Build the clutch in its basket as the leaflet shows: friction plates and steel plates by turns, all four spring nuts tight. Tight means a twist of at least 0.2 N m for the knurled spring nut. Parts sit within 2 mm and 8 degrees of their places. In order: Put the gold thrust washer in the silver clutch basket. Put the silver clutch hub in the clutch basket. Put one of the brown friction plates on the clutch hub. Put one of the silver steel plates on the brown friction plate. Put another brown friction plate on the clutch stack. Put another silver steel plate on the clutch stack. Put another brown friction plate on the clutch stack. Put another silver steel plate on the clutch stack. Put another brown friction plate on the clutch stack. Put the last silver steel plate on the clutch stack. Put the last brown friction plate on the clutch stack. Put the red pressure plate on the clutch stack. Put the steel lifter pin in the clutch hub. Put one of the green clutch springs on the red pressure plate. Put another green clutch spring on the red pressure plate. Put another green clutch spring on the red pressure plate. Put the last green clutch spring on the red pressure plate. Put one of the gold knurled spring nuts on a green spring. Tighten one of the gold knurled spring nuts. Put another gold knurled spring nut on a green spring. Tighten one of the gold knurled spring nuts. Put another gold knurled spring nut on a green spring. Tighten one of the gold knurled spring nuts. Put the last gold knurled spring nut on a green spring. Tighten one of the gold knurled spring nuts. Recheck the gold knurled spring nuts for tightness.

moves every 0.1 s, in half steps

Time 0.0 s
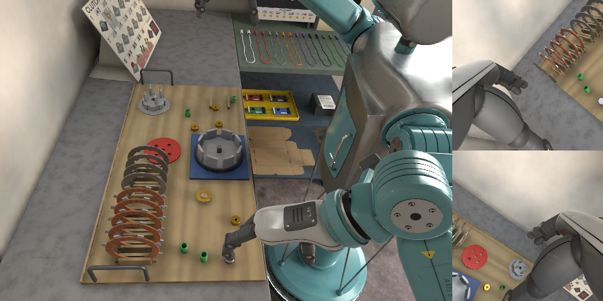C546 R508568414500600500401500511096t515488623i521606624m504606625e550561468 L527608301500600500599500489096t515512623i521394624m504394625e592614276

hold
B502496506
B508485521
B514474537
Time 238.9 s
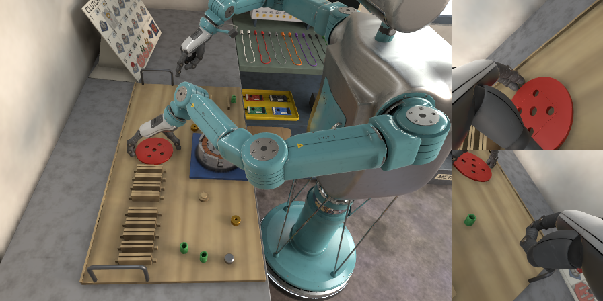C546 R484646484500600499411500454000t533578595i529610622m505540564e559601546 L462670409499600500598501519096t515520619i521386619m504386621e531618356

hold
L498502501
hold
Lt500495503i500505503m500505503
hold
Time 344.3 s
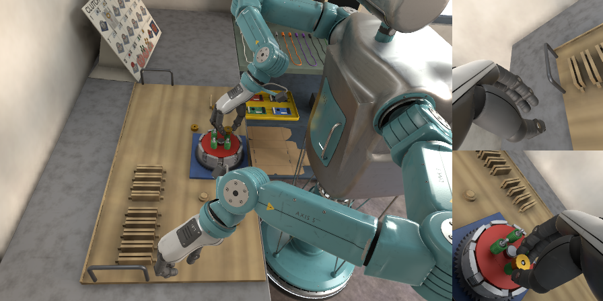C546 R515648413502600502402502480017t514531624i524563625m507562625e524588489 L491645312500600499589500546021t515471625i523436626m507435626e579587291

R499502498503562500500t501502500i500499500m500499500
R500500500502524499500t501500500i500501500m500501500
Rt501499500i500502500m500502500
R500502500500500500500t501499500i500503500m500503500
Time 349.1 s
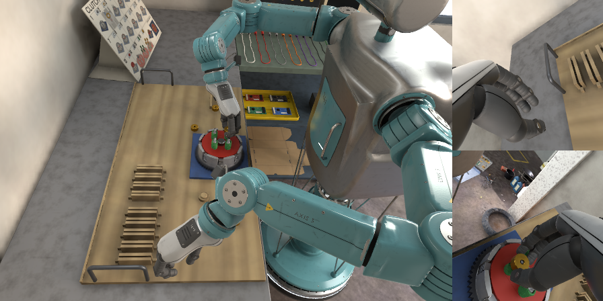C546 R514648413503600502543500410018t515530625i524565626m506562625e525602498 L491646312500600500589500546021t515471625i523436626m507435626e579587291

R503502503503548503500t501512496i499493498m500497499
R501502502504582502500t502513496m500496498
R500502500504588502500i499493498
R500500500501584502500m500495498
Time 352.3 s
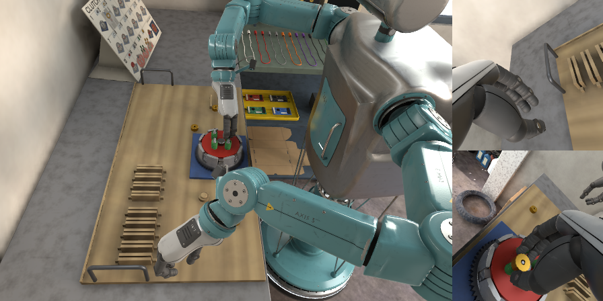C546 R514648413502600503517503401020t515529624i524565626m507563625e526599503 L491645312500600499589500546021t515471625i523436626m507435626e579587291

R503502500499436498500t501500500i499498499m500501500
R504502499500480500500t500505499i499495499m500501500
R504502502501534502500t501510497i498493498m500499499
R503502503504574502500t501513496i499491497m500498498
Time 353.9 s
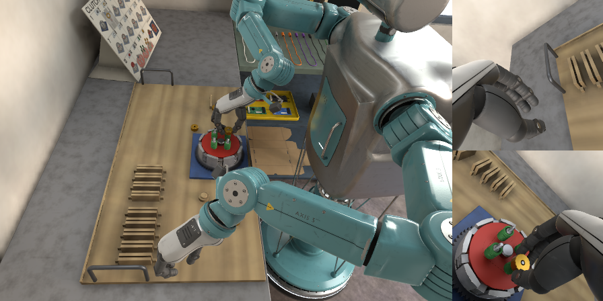C546 R515648413503600503400503505017t513530624i524563625m506560624e524587481 L491646312500600499589500546021t515471625i523436626m507435626e579587291

Rt500499500i500502500m500502500
Rt500499500i500503501m500503500
Rt501499500i500502500
hold
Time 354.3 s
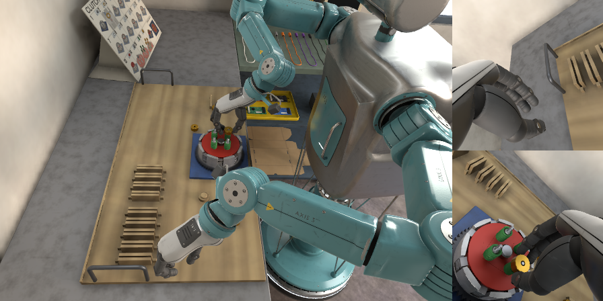C546 R515648413502600502400502508022t512527624i524566626m506563624e524587480 L491645312500600500589500546021t515471625i523436626m507435626e579587291

R499498498
R500498497t501500499
R499498496500482500500
R499500498499440498500
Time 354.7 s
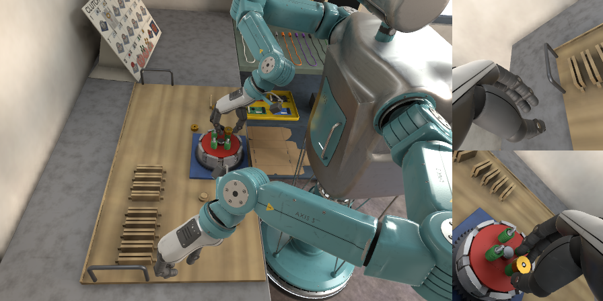C546 R514648412502600503400502497023t513527623i524566625m506563624e524587481 L491646312500600500589500546021t515471625i523436626m507435626e579587291

R498500501497404497500t501501500
R500502500497388497500t500501500e512508598
R500502497497390497500m501503501
R502502499499400496500m501502501e516496564
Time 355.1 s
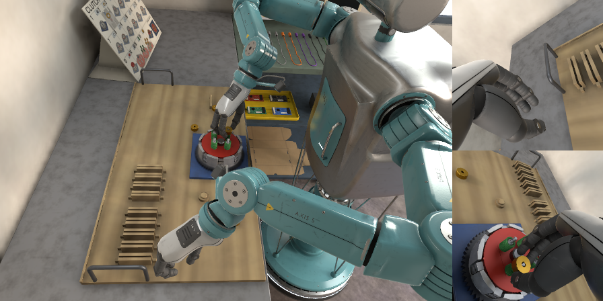C546 R515648412502600503431504428023t514527623i524566625m506564624e526588500 L491646312500600500589500546021t515471625i523436626m507435626e579587291

R501500502497408497500
R498498501496414495500m500499500
R497500500496418495500
R497500497496418498500t502500501i499498500m500502501
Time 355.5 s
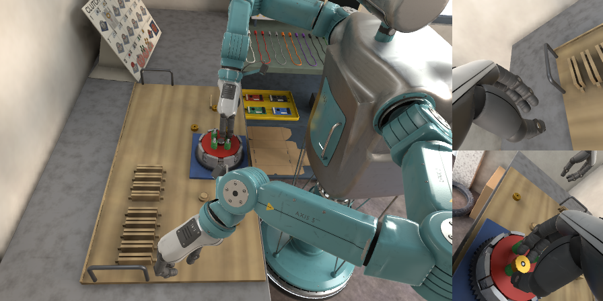C546 R514648412502600503487503401023t514527623i524566625m507564624e528590505 L491645312500600500589500546021t515471625i523436626m507435626e579587291

R499500498499410498500i499495500e488574476
R500500500499404498500t501499501
R503502500497426497500i500498500
R506504501499464498500t500505499m500500501
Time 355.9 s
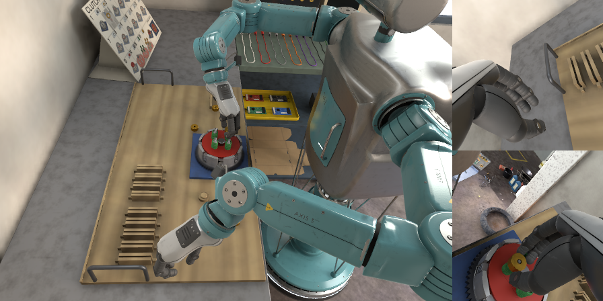C546 R514647412502600501542500409022t515526625i524565626m506563624e525602499 L491646312500600500589500546021t515471625i523436626m507435626e579588291

R504506502503516500500t501510498i499495498m500499500
R501506502505564503500t501515496i499493498m500495499
R498504501505588503500
R500504500503590503500i499493498e511452532
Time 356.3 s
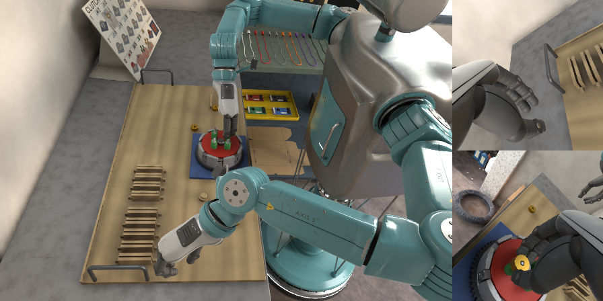C546 R514648412502600503498503400017t514530624i524563625m507562624e527598504 L491645312500600500589500546021t515471625i523436626m507435626e579588291

R500502500501584502500e507446512
R500502500501582502500t503512497
R500502500501584502500e498468481
R499502498501588502500
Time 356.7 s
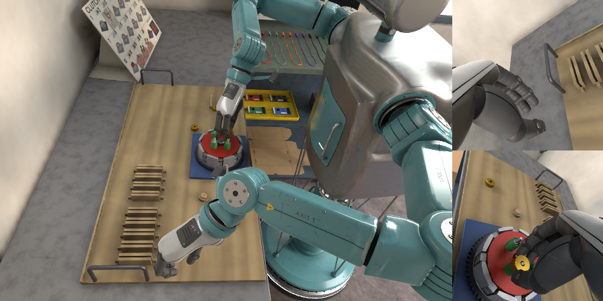C546 R514648412503600502440504420017t514530624i524562625m507562625e527589505 L491645312500600500589500546021t515471625i523436626m507435626e579587291

R499502498503598503500
R499502498503608503500e485484414
R499502498504614505500
R499502498504606505500t503510498i499496499
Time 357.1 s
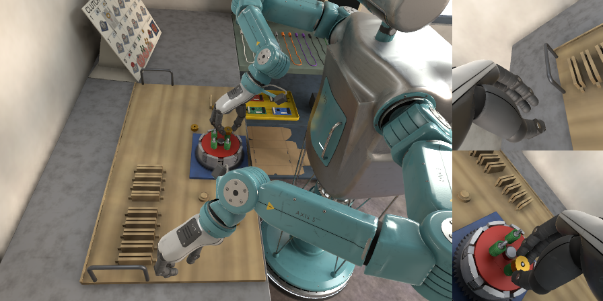C546 R514648412502600502401502486017t513530624i524562625m507562625e525586489 L492645312500600499589500546021t515471625i523436626m507435626e579587291

R500504500503570503500t502503500i500499500m500499500
R499502498503530500500t501500500i500501500m500501500
Rt501499500i500502500m500502500
Rt501499500i500503500m500502500
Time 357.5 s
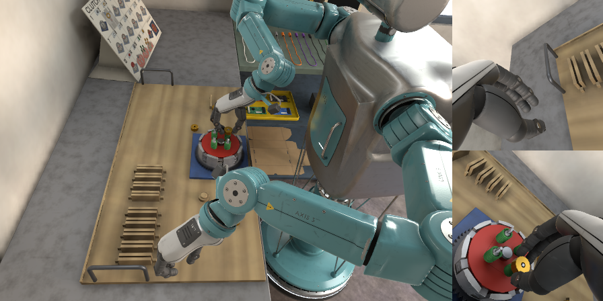C546 R514648412502600502400502508021t513527625i524563625m507563625e524587480 L491645312500600499589500546021t515471625i523436626m507435626e579587291

Rm500502500
R501500502500500500500
Rt501500499
R500500500
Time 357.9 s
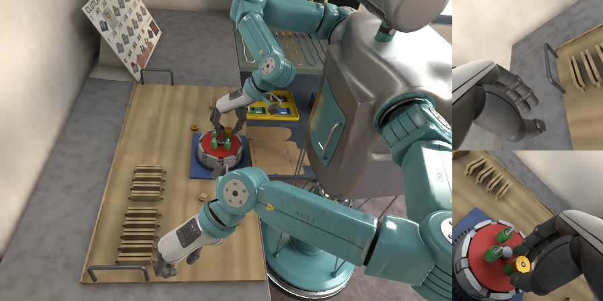C546 R514648412502600502400502508023t514527624i524565625m507565625e524587480 L491645312500600500589500546021t515471625i523436626m507435626e579587291

R500500500500492500500
R500500500499454498500e501496543
R500500500497412497500
R500500500497390497500e511504599
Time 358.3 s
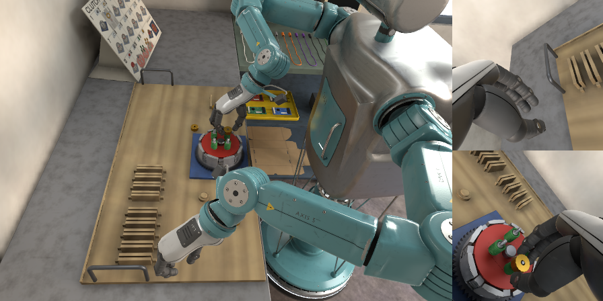C546 R514648413502600503403503476022t514527624i524565625m506562624e525587489 L491645312500600500589500546021t515471625i523436626m507435626e579588291

R500502497497388497500m501503501
R502504496497396497500m501504501e517502569
R500500500497406497500
R498498501497412497500m500500499
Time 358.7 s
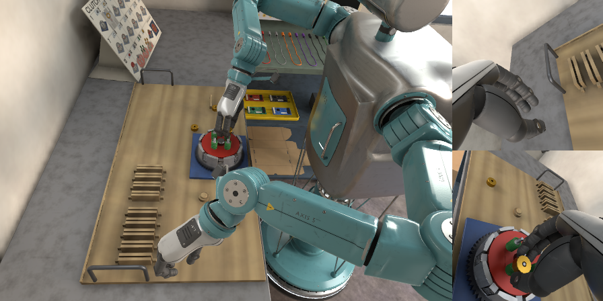C546 R515648413501600504454504411024t514527624i524565625m507566625e527587504 L491645312500600500589500546021t515471625i523436626m507435626e579587291

R497500500496418495500t500500501i500501500m500501500
R497500497497420497500t501499501
R499500498499414498500t501504501i500497501m499497501e490568485
R500500500497404497500t501505500
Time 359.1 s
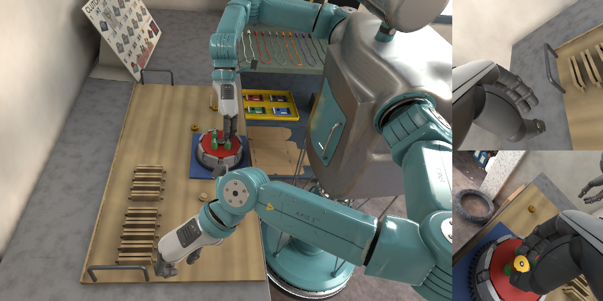C546 R514648412502600503515503401022t515528625i524565626m506564625e527596504 L491646312500600499589500546021t515471625i523436626m507435626e579587291

R501502502497416497500t501506500i500495500m500496500
R503502500499450498500t500501499i500499499m501496500
R504502499503500500500t500504499i500495499m500501500
R503502500504552502500t500509497i499493498m500500499
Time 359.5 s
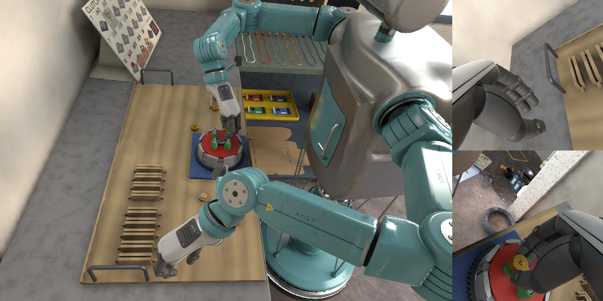C546 R514648412502600502535501406018t514529625i524563626m506560625e525602498 L491645312500600500589500546021t515471625i523436626m507435626e579587291

R501502502503584503500t501515496i499492498m500498499
R501502502503590503500t503515496m500497499
R502500499501584502500m500495499e508450519
R502500499501582502500t505513497m500495498e504446499
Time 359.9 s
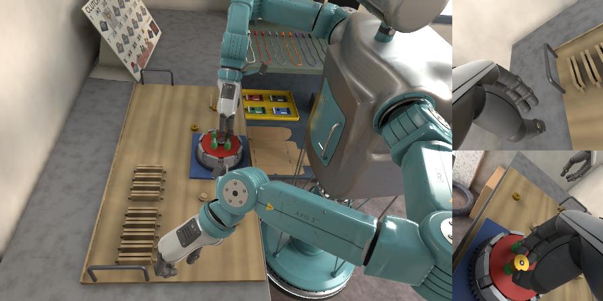C546 R514648412503600503473503404016t513530624i524563626m506560625e527594506 L491646312500600500589500546021t515471625i523436626m507435626e579588291

R503502500503584503500
R503500497503588503500t505514496i498493498
R503500497501596504500
R500500497501606504500e485484424
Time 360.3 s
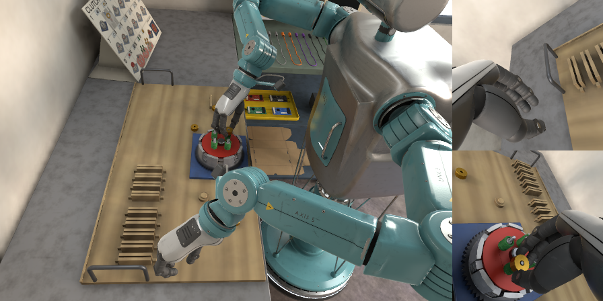C546 R514648413503600503424504435016t513530624i524562626m507560624e526588500 L491645312500600499589500546021t515471625i523436626m507435626e579587291

R500500497503612503500
R500500497504612505500t505513496i499494498m499496498
R500502497503582503500t503506499i500497499m499498499e496498416
R499500496500540503500t500499500i500501500m500499500
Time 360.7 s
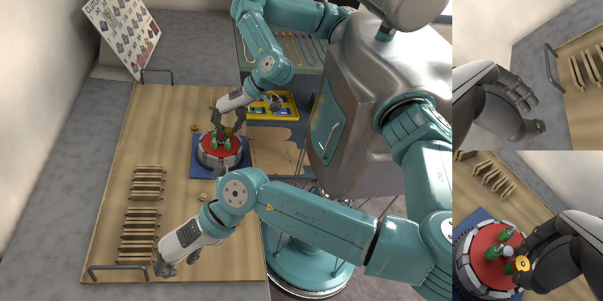C546 R515648412503600502400503505017t512529624i524562625m506561625e524586482 L491646312500600499589500546021t515471625i523436626m507435626e579587291

R499500498m501501500
R499500498501502502500t501499500i500503500m500501500
Rt501499500i500503500m500502500
Rt501498500i500504500m500503500
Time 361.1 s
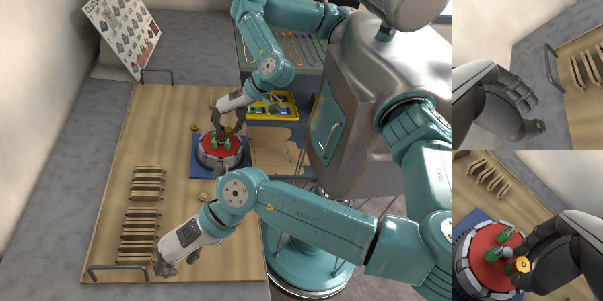C546 R514648412502600502400502507022t512527624i524565625m506563625e524586480 L491645312500600500589500546021t515471625i523436626m507435626e579587291

Rt501498499
R500500500500468500500t501498500
R500500500499422498500t501500500m500501500
R501500502497394497500m500502500
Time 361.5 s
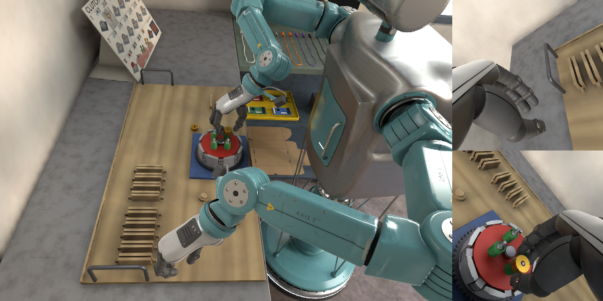C546 R515648413502600503404502472025t513525624i524567625m506562624e525586487 L491645312500600500589500546021t515471625i523436626m507435626e579587291

R500504500496386495500m501504501e515506598
R497504497496392495500m501505501
R499500498497404497500m500502500e514496553
R501498502497412497500t501501500
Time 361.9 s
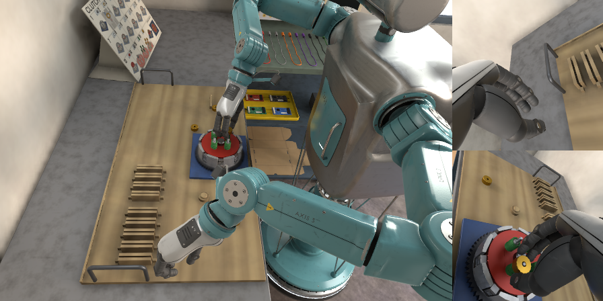C546 R515648412502600503443504418027t513526624i524567625m507567625e527587503 L491646312500600500589500546021t515471625i523436626m507435626e579587291

R498498501497416497500
R497500500497418497500t501501500m500500501
R499500498496416498500t501504500i500495500m500497501e491566489
R500500497497408497500t501505500m500496500e488580469
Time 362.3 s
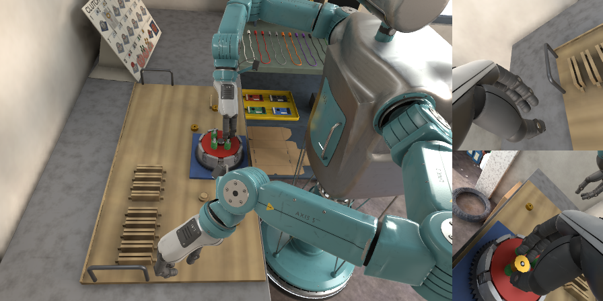C546 R514648412502600503510503400022t515528624i524565626m506565625e527594504 L491645312500600500589500546021t515471625i523436626m507435626e579587291

R500500500497408497500i500494500m500495500
R503502500499440498500t500498500i500499499m500496500
R504502499500484500500t500501500i499497499m500502501
R503502500504538502500t500507498i499495499m500501500
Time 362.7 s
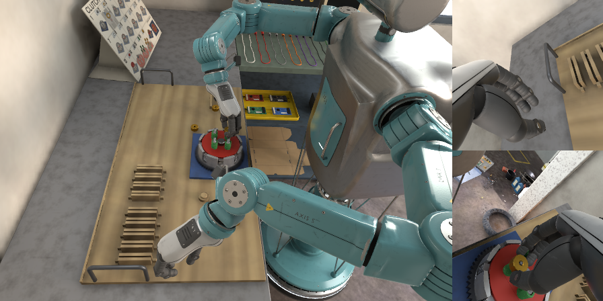C546 R514648412502600502539501408019t515528625i524564625m506560625e525602498 L491646312500600500589500546021t515471625i523436626m507435626e579587291

R501502502504578502500t501513497i499494499m500500499
R501504502503590503500t502514496i499493498m500497498e512454544
R500502500501586502500i499493498m500495498
R502500499501582502500t505511497e505446503
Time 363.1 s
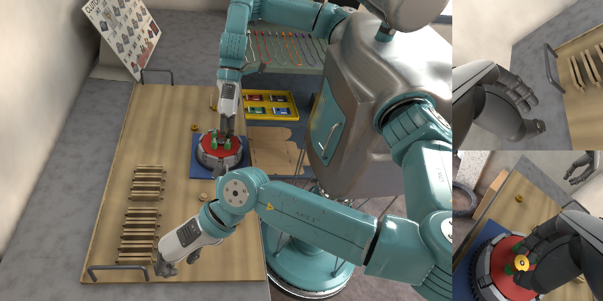C546 R514648412503600503477503403016t512531624i524562625m506561624e527594506 L491645312500600500589500546021t515471625i523436626m507435626e579587291

R502502499503584503500t506512497
R502502499503586503500
R500500500501592502500t507513496
R499502498501602502500e486486434
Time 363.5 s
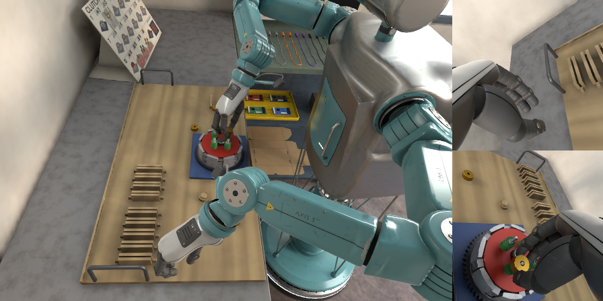C546 R515648413503600503422504437016t512530624i525562625m506561624e527588501 L491645312500600499589500546021t515471625i523436626m507435626e579587291

R500502497503610503500
R499500498504614505500t508514497
R499500498504596505500t504508499i499497499m500497499e493500408
R500502500503554503500t499501500i501500500m500499500
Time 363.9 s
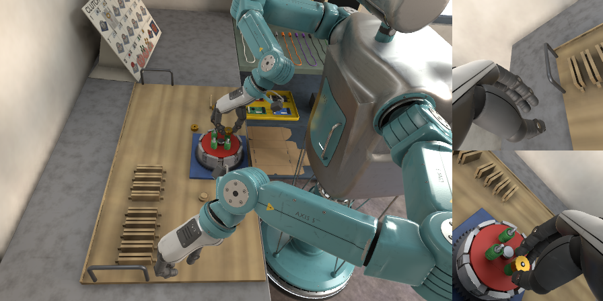C546 R514648412502600502400502504017t512529624i524561625m507562625e524586483 L491646312500600500589500546021t515471625i523436626m507435626e579588291

R499502498500498500500t499499500i500501500m500501500
R500502500500440497500t500499499i500503500e503496554
R500502500499402496500t501499499i500503500m500502499
R500502500499388496500t500498500i500503500m500503500e512508595
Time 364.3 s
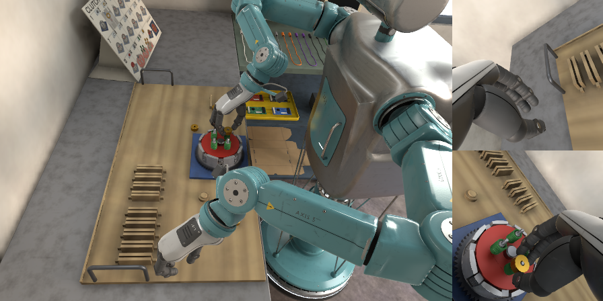C546 R514648413502600503409503458020t511527623i525564625m506561624e525586491 L491645312500600500589500546021t515471625i523436626m507435626e579588291

R500502497497390497500t500499500m500505500
R502502499497400497500e516498561
R500500500497410497500t502500500i500502500m500502500
R498498501497416497500m500501501
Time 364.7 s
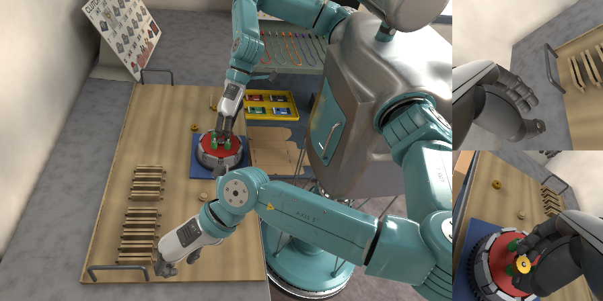C546 R515648412502600504460504408024t512527624i525566625m506566624e528586504 L492645312500600500589500546021t515471625i523436626m507435626e579587291

R497500500497418497500t503500501i499501500
R497498500497418497500t503502501i499497500m500499501e492554493
R499500498497410497500t502504500i499495500m500496500e488578476
R500502500497404497500t501506500m500495500
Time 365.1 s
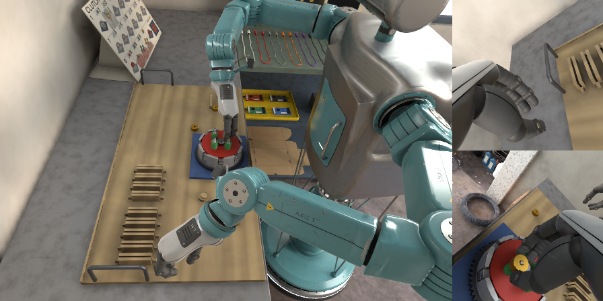C546 R514648412502600503522502402020t515528624i524565626m506562625e526597503 L491645312500600499589500546021t515471625i523436626m507435626e579587291

R503502500497428497500t500503500i500501500m501496500
Rt500501500i500498500m501502501
R503502500503522503500t500506498i499495499m500501500
R503502500505568503500t501511497i499492498m500499499
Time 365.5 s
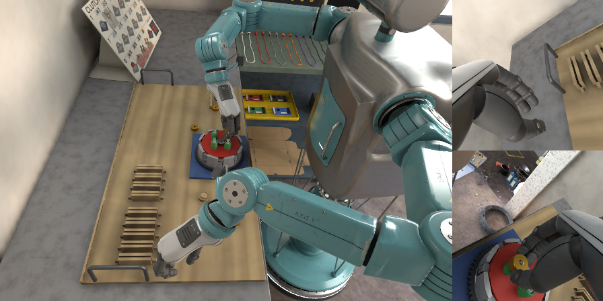C546 R514648412502600502536501407018t515529625i524564626m506560625e526601499 L491646312500600500589500546021t515471625i523436626m507435626e579587291

R501502502504590502500t502513496m500497498
R501502502501588502500e511450532
R502500499500584503500t505512497m500495498
R503500500503582503500t507511497e503450497
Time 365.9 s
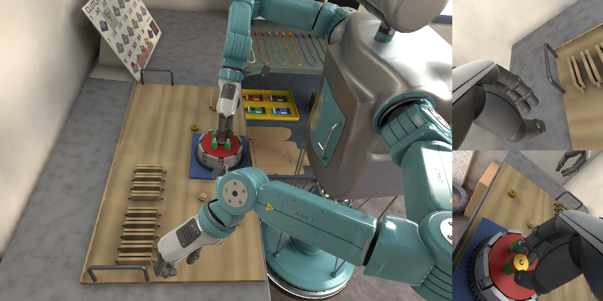C546 R514648412502600503474503404015t511531624i524563625m507560624e528592506 L491646312500600500589500546021t515471625i523436626m507435626e579588291

R504500499503584503500i499494498
R503500497503590503500
R503500497501600504500t510511497e487484439
R502498496501608504500
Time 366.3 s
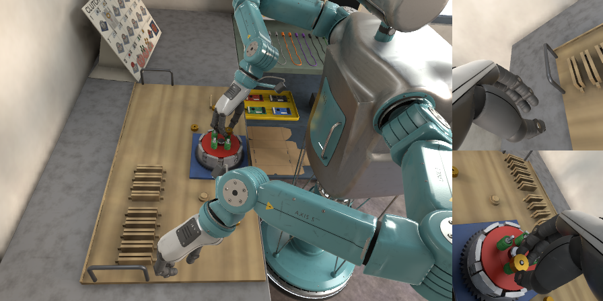C546 R514648413503600503420504441015t510532623i524563625m507560624e526587499 L491645312500600499589500546021t515471625i523436626m507435626e579587291

R502498496503614503500e487490398
R499500496504606505500t508508498i499496499m499497499
R499500496503566503500t502503500i500498500m499499499
R499500496501526502500t499500500i500501500m500501500
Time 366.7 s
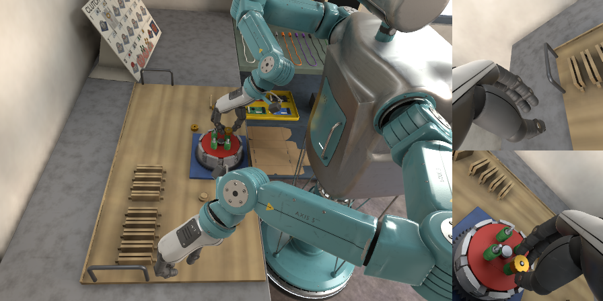C546 R514648413503600502400502506016t508530624i525563625m506561624e524586481 L491646312500600499589500546021t515471625i523436626m507435626e579587291

R500500497t501500500i500502500
Rt502499500i500503500m500502500
Rt502498500i500503500m500502500
Rt502499500
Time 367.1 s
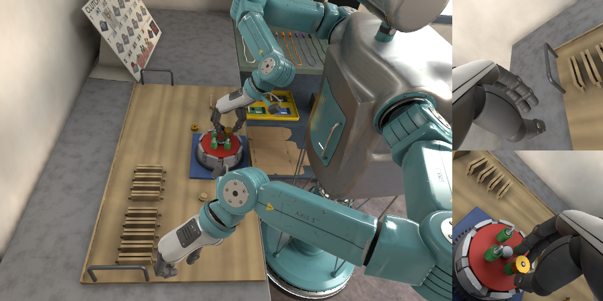C546 R515648412503600503400502508022t509528624i525566625m506563625e524586480 L491645312500600500589500546021t515471625i523436626m507435626e579587291

Rt502499500m500501500
hold
R500500500500472500500
R500500500499426498500t500501500e504492569
R500500500497396497500
